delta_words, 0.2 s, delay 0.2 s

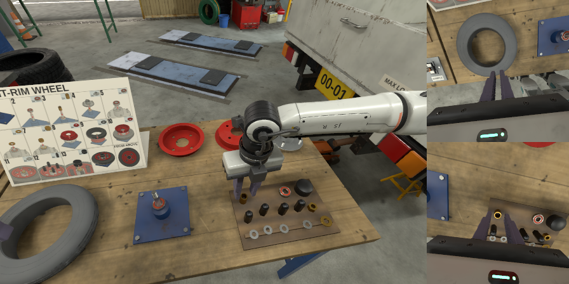R 89 483 266, 0 100 0, 98 0 22, 36. L -397 366 118, 0 100 0, 99 0 16, 12. Base. Camera 1363, 0 72 69, 100 0 0

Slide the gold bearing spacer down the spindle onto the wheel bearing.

R down 27 near 1 L tipaway 0 B500500500
